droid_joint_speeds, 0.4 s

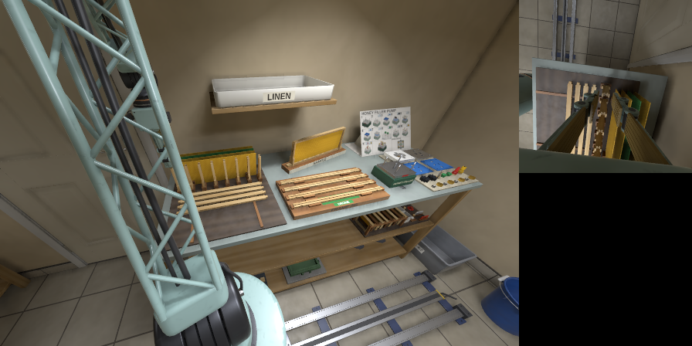R joints 77 18 112 0 50 -76, 170 -613 209, 0 0 -100, -2 -100 0, 34. Torso joints 35. Base. Head -106 37. Camera -44 127 629, -22 -77 -60, -96 27 0

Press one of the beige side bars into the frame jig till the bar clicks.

[0.00, 0.03, 0.03, 0.00, -0.06, 0.00, 0.80, 0.000, 0.000, 0.000, 0.000, 0.00, 0.00]
